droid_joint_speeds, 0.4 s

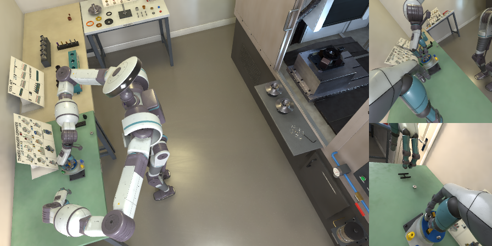R joints 86 35 -99 122 40 -64 69, 536 58 158, -1 1 -100, 86 51 0, 3, tips 11 41 153, 33 73 155, 9 56 88. L joints 110 70 -121 106 126 -51 -70, 543 328 194, 1 0 -100, -7 100 0, 108, tips 22 6 153, 30 -122 155, 6 -122 155. Torso joints 569. Base. Camera -76 993 1805, -11 -52 -84, -96 28 -5

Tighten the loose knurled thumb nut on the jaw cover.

[0.00, 0.00, 0.00, 0.00, 0.00, 0.00, 0.00, 1.00, 0.013, -0.002, -0.001, -0.011, 0.002, 0.001, 0.000, 0.000, 0.000, 0.00, 0.00, 0.00, 0.00, 0.00, 0.00, 0.00, 0.10, 0.000, 0.000, 0.000, 0.000, 0.000, 0.000, 0.000, 0.000, 0.000, 0.000, 0.000, 0.000, 0.000]
